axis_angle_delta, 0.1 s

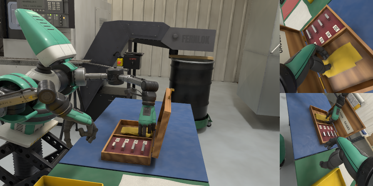R 381 -297 961, 0 -1 -100, 70 72 -1, 56, tips 15 11 124, 24 83 125, 6 82 125, -10 41 66, -21 39 60. L 574 -7 879, 0 34 -94, -1 94 34, 22, tips 15 -28 124, 23 -66 125, 7 -66 125, -10 -40 66, -22 -39 60. Base. Camera 670 -979 1344, -12 96 -27, 99 14 5

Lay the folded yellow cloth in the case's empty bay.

right position: 0.0 0.0 0.0; thumb: 0.0 0.0 0.0; index: 0.0 0.0 0.0; middle: 0.0 0.0 0.0; ring: 0.0 0.0 0.0; little: 0.0 0.0 -0.1
left position: 0.0 0.0 0.0; rotation: 0.82 0.04 -0.57 0.1; gripper: 1.6; thumb: 0.0 -0.5 0.0; index: 0.0 0.4 0.0; middle: 0.0 0.5 0.0; little: 0.0 0.1 0.0
base: 0.0 0.0 0.0
